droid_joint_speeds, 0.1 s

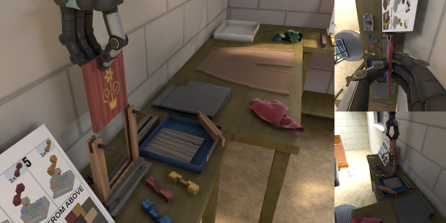R joints -36 24 -39 91 15 68 3, 724 77 392, 5 -1 -100, 99 -15 5, 2, tips 0 -14 176, 30 11 178, 0 11 178, -30 12 178. Torso joints 497. Camera 437 590 603, 22 -82 -52, -97 -25 -1

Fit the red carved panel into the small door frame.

[0.01, 0.01, 0.01, 0.01, 0.01, -0.02, 0.00, 1.00, 0.000, 0.000, 0.000, 0.000, 0.000, 0.000, 0.000, 0.000, 0.000, 0.000, 0.000, 0.000, -0.001]
